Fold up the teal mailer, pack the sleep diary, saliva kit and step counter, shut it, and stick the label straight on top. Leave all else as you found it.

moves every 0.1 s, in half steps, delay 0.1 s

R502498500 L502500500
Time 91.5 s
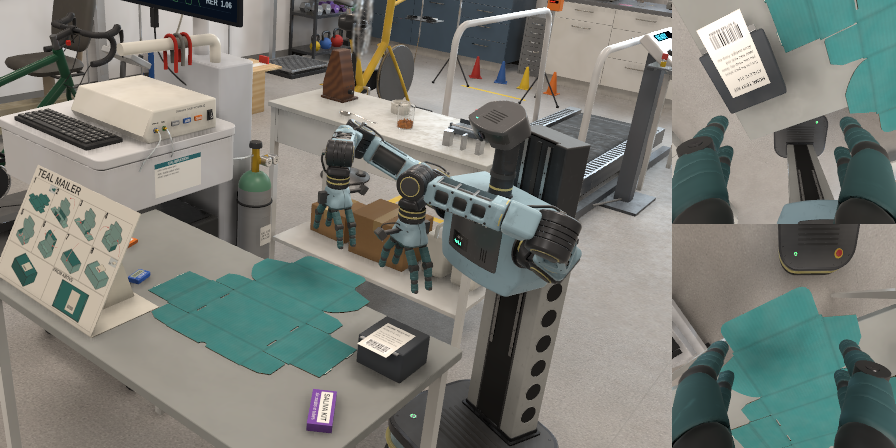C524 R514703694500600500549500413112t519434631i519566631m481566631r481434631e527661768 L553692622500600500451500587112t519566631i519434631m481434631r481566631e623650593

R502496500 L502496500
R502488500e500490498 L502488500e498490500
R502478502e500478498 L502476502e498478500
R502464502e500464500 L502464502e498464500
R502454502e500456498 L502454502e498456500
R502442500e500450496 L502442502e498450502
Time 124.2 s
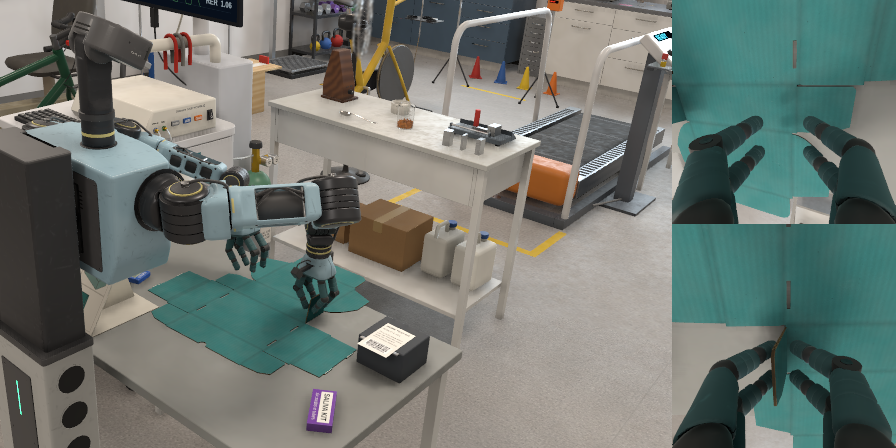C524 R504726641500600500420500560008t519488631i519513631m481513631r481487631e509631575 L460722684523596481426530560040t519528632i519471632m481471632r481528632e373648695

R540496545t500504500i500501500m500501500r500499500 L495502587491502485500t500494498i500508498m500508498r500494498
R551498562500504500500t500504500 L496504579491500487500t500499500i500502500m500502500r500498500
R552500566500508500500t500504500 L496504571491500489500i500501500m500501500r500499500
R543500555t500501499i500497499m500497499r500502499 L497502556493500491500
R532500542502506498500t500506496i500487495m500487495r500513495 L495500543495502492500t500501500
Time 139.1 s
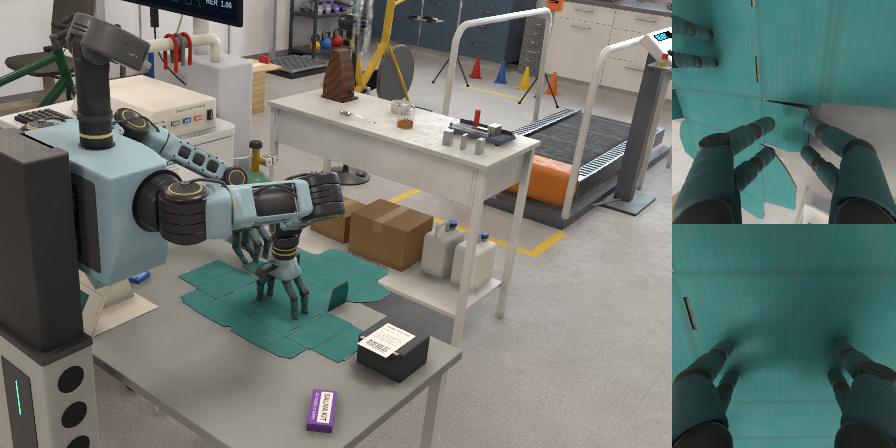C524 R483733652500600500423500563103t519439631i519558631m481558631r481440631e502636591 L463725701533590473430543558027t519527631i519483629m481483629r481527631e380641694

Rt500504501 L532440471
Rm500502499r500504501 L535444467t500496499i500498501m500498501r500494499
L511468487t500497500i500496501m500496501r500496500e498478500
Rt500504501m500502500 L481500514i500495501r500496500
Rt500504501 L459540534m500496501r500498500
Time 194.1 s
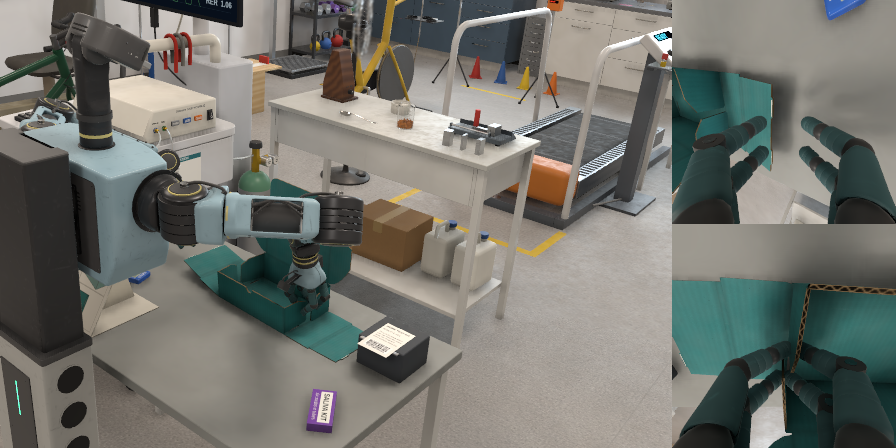C524 R500725634511598515421500561000t519502628i519515629m481506630r481493631e512635561 L418719703535589471431545557035t519525631i519474631m481475631r481525631e333639697

hold
hold
hold
R502514498502500498500 L506534520500506500500
R500514498504500496500 L511566535500510500500
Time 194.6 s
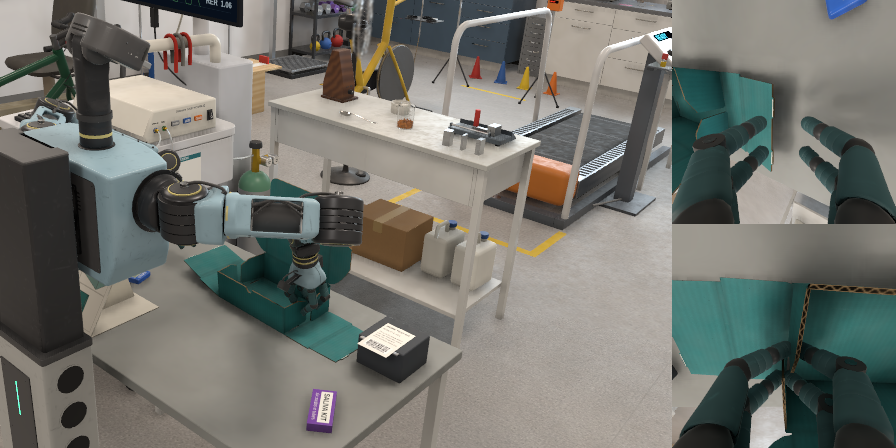C524 R500725634511598515421499561000t519502628i519515629m481506630r481493631e512635561 L419720704535589471432545557035t519525631i519474631m481475631r481525631e334639698

R500514498505500494500 L516570527e553530508
R502514498503500494500 L520546504
R502514498 L523504484498502494500
L526472478491500487500
R502514498500500498500 L532452471484500481500
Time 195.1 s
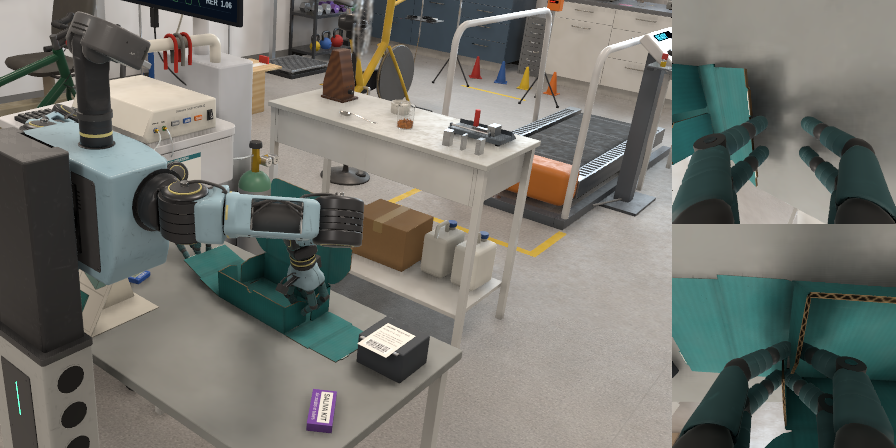C524 R500725634514597518421500561000t519502628i519515629m481505630r481493631e512635560 L422728706536587467435549559032t519525631i519477631m481477630r481525631e340643699

L539446465482500481500m500497501
R502514498 L547444458485500483500i500495501m500495501
L554444451489500489500i500494501m500494502
L567444438e525484506
L580446427m500496501e541476509
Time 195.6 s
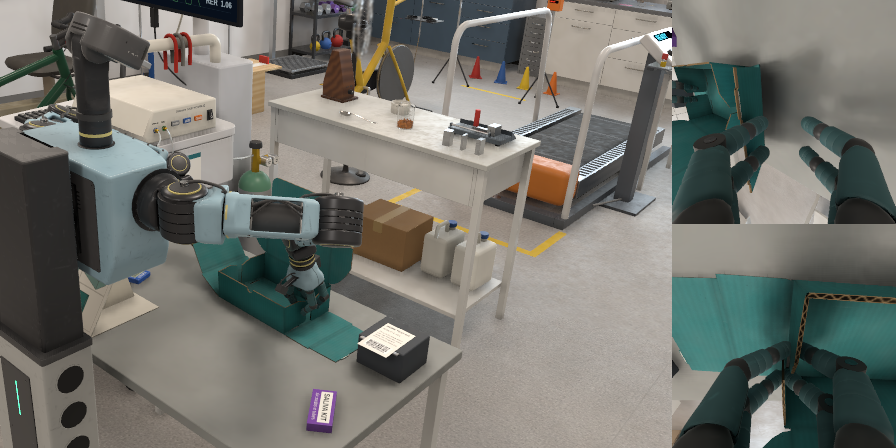C524 R500725635515597519421500561000t519502628i519515629m481505630r481493631e512635560 L434714696546579459441561553035t519525631i519474631m481474631r481525631e340642699

L584454421i500497500e557478509
L580462425i500498500m500498500e561480507
Re499502512 L576474427i500499500
L575488432
L563508441i500501500m500499500
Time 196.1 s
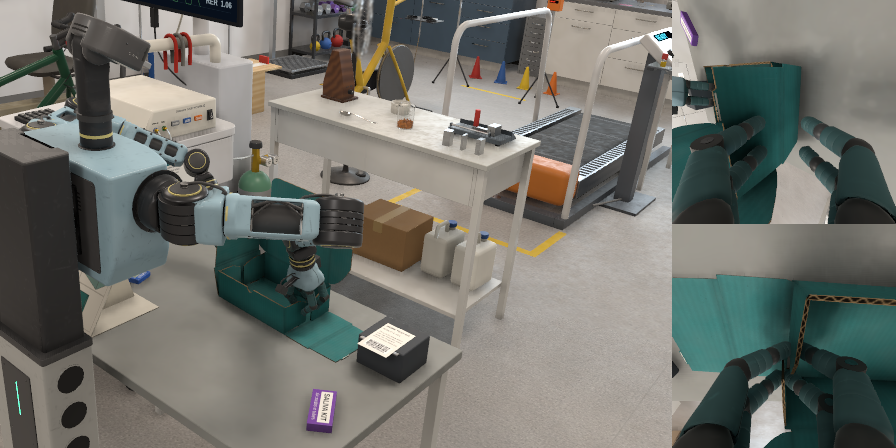C524 R500725634515597519421500561000t519502628i519515629m481505630r481493631e512635560 L450708681545579459441561553036t519525631i519473631m481473631r481525631e353638700

L550526454502500502500
L535534467i500501500m500499500
L524534476i500501500
L511528489502500502500
L504524496504500504500
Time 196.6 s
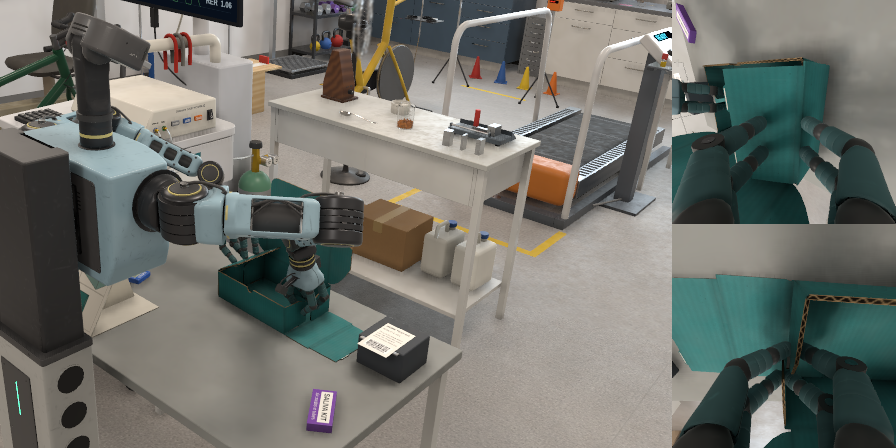C524 R500725634515597519421500561000t519502628i519515629m481505630r481493631e512635560 L457714674544580460441560554035t519525631i519474631m481474631r481526631e362641699

L502524498511500513500
L506526496520500522500
L507522493527500530500m500501500r500499500
L507518493531500534500t500496499i500508498m500508498r500494499e579456479
L507516493533500533500t500495499i500509498m500510498r500491498e580456473
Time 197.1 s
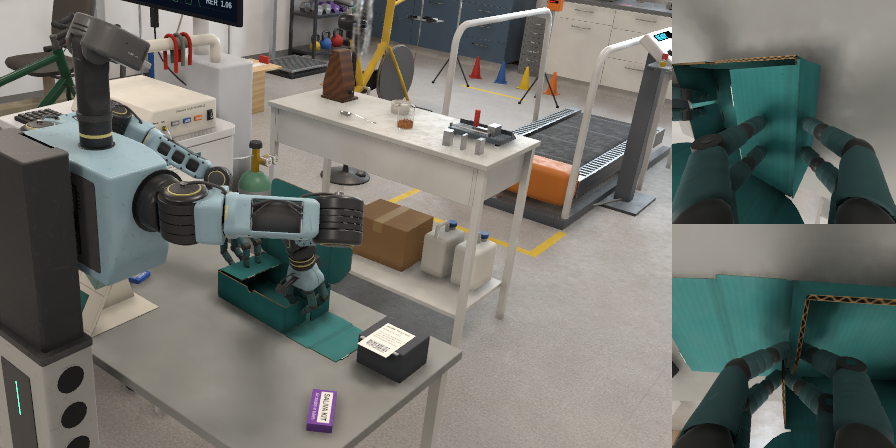C524 R500725634515597519421500561000t519502628i519515629m481505630r481493631e512635560 L458718674529592473432539562034t519525630i519475631m481474631r481525631e372636697

L507514493533500535500e585458465
L507512493531500534500i500506499m500506499
L507512493531500532500t500498500i500502500m500502500r500495500
L507514493529500530500t500499500i500499500m500499500r500498500
L508518495524500526500t500500501i500498500m500498500r500499500
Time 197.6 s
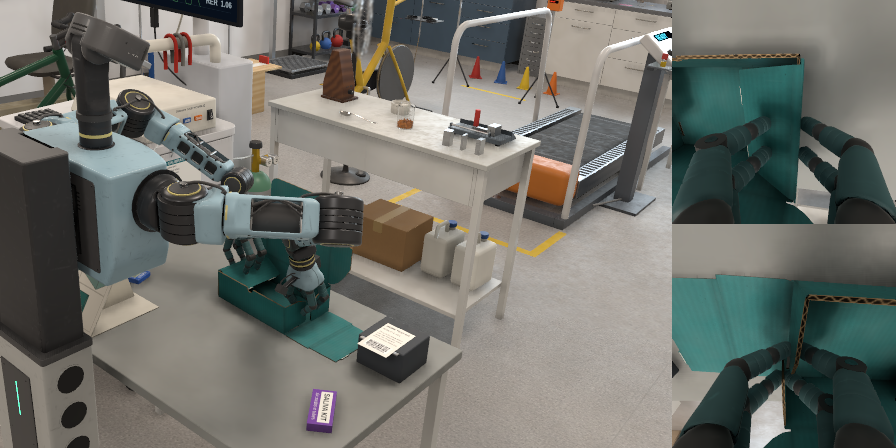C524 R500725634515597519421500561000t519502628i519515629m481505630r481493631e512635560 L458720673508599493426511567028t519524630i519479630m481479630r481524630e388629690

L506526496516500519500i500496501m500496501r500499500
L504534498509500509500t500501500i500496501m500496501r500499500
L500540498r500499500
L500540500
L498530500t500496499i500501500m500501500r500495499
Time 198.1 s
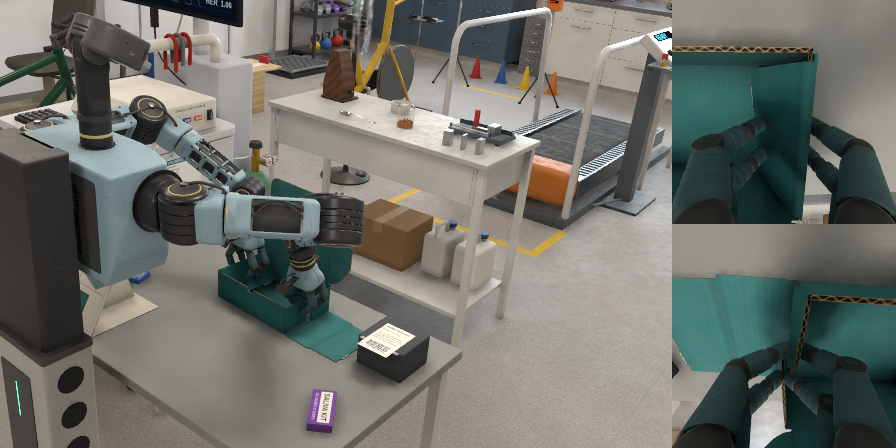C524 R500725634515597519421500561000t519502628i519515629m481505630r481493631e512635560 L459727673500600500426500567036t519527631i519474631m481474631r481527631e395633686

Lt500493499i500507499m500507499r500489498
Lt500491498i500510498m500510498r500486497
hold
Lt500495499i500504499m500504499r500492498
Lt500498500i500499500m500499500r500495499
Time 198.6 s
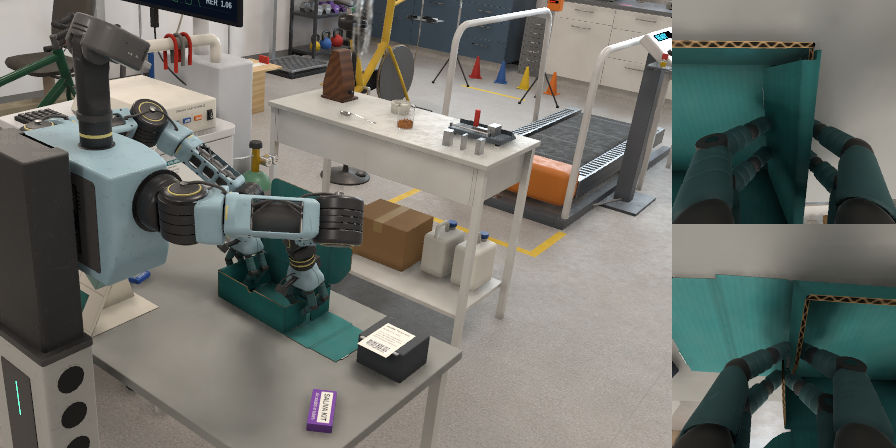C524 R500725634515597519421500561000t519502628i519515629m481505630r481493631e512635560 L458728673500600501426499567027t519523630i519480630m481480630r481523630e395634685

Lt500499500i500497501m500497501r500498499
L502502498t500492498i500507498m500506498r500486496
L500504500t500485495i500517494m500517494r500477491
L498506502i500519493m500519493r500475490
L496504502t500484495i500519493m500519493r500475490
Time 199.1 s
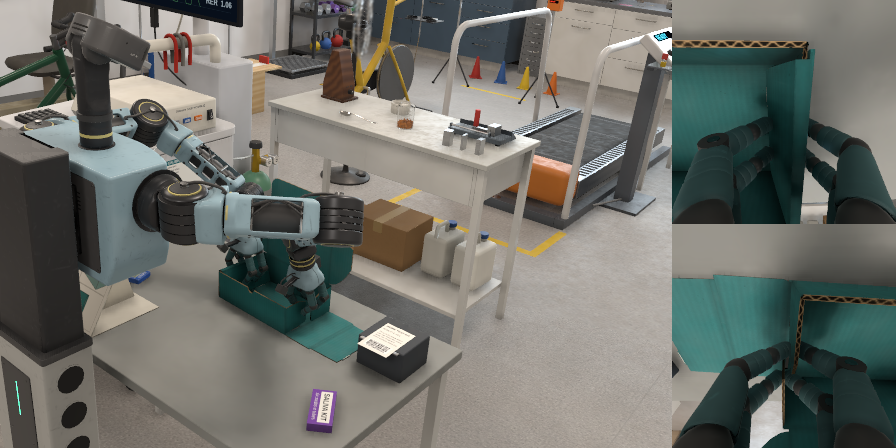C524 R500725634515597519421500561000t519502628i519515629m481505630r481493631e512635560 L458728673500600501426499567020t519519629i519483629m481483629r481519629e394634686

L496504504t500485495i500519493m500518493r500475490
L494504504i500519492m500519492r500475489
L495506506t500485494i500521491m500520491r500475488
L495506506t500485494i500522491m500521491r500475488
L493508507i500522490m500521490r500475487
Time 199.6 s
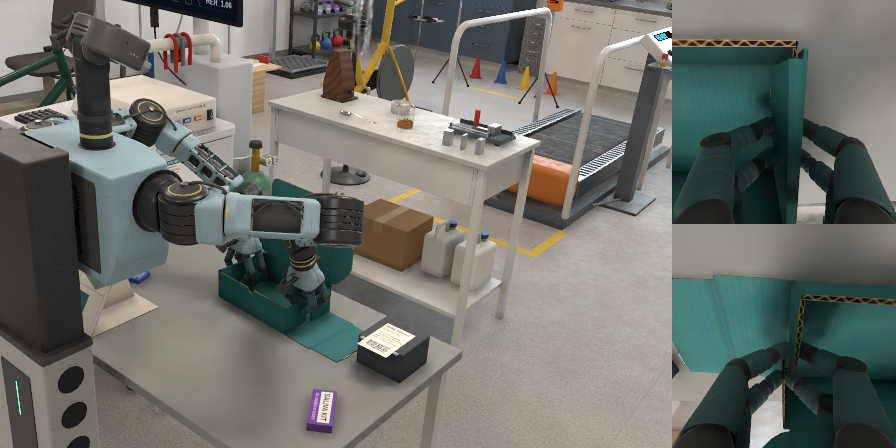C524 R501725634515597519421500562000t519502628i519515629m481505630r481493631e512635560 L457729674500600501426500567010t519514628i519487628m481488628r481514628e393634686

L495506506t500487494m500519491r500476487
L496504504
L496506504t500489495i500518491m500517492r500478488
Lt500488495i500519490m500518491r500477487
Lt500488494i500520489m500519490r500476486
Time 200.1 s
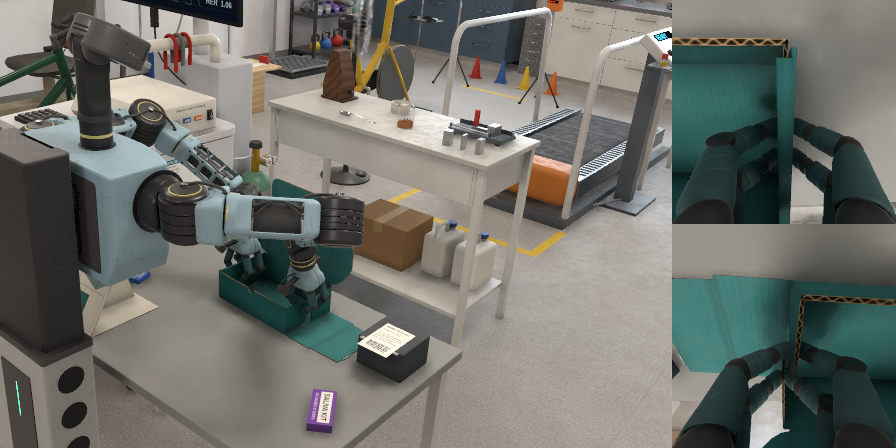C524 R501725634515597519421500562000t518502628i519515629m481505630r481493631e512635560 L457729675500600501426500567004t519510627i519490627m481491627r481510627e393634687

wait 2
L496512502t500489495i500519490m500518490r500478487
L496518502t500491496i500517492m500516492r500480489e506504496
L496522502t500492496i500515492m500514493r500481490
L496526502t500493497i500516491m500516491r500483491
L496528502t500494498i500515492m500515492r500484492
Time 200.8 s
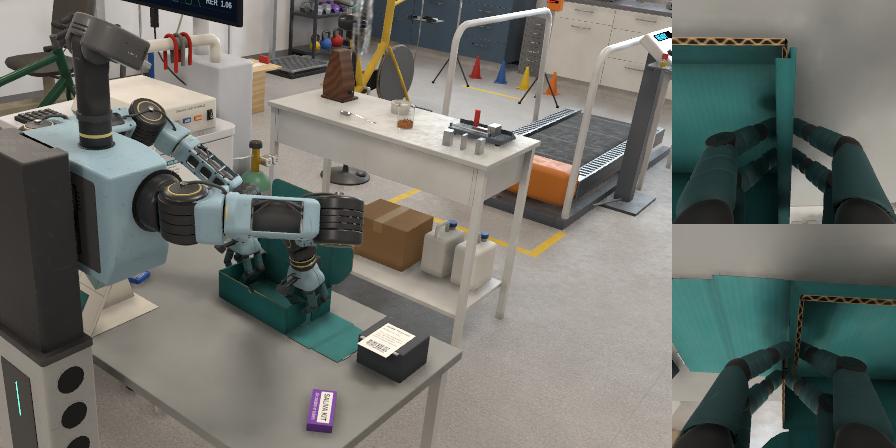C524 R501725634515597519421500562000t518502628i519515629m481505630r481493631e512634561 L457730675501600501426500567004t519510626i519490627m481490627r481510627e394634686

L496530502m500515493r500485493
Li500514493m500514493
Li500513494m500513494r500485493
Lt500494498r500485494
Lm500512495
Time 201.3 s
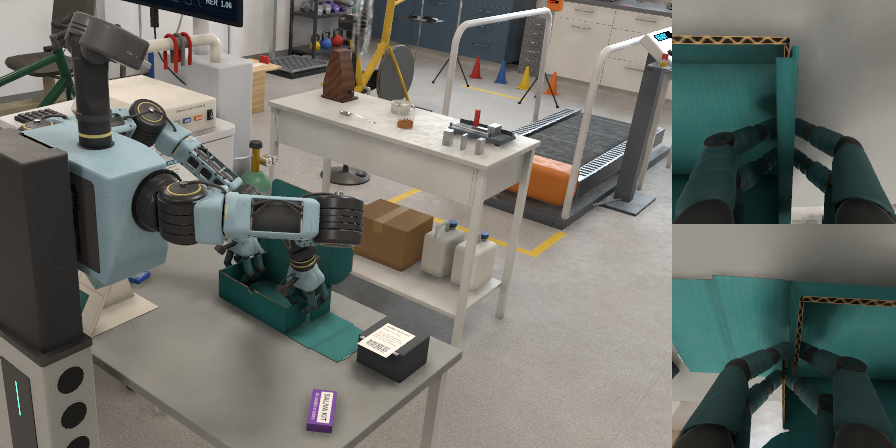C524 R501725634515597519421500562000t518502628i519515629m481505630r481493631e512634561 L457730675501600501426500567004t519511627i519491626m481491626r481511627e394634686

hold
R500512500t501509495i500486495m500474484r500528483 L494522504t500491496i500516492m500516492r500481491
R500506500t500503498i500495498m500490495r500510495 L494510504t500488494i500520489m500520489r500477487
R500500500t500499500i500501500m500501500r500499500 L494498504i500521489
Rt500497500i500503500m500504500r500496500 L496496504m500521488r500477487
Rt500495500i500504500m500505500r500495500 Li500521488
Rt500478502i500519501m500519500r500482500 L494496500
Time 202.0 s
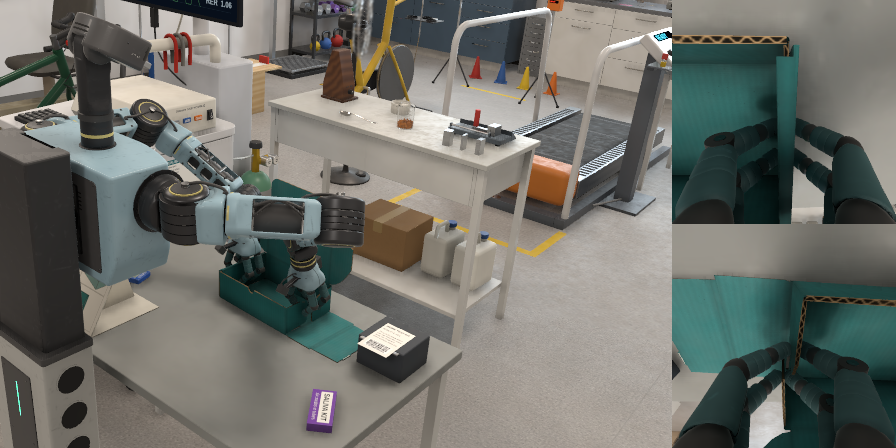C524 R501725634515597518421500561002t518500628i519518629m481508631r481490631e512634560 L457730675500600501426500567004t519511627i519491626m481491626r481511627e393634687

R496490498t500475503
R496454498500496500500t500480502i500512501m500514500r500488500
R494420500498490500500t500491501i500501500m500506500
R487416507494470500500i500494500 L498500500
R477438514490448499500i500492500 L494500504
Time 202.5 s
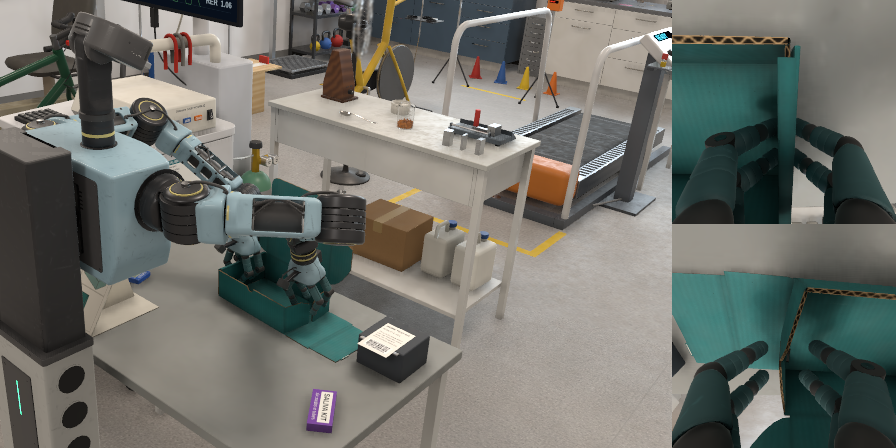C524 R500715635514597518417501556040t518475631i519531631m481525631r481475631e512630557 L457730675500600501426500567004t519511627i519491626m481491626r481511627e393633687

R473466518488432499500 L476500520
R472482520486426499500e498484530 L455500540
R471492518486426499500e497486536 L438500553e439504539
R471496518488426499500 L431500558
R471502516488426499500 L431500560
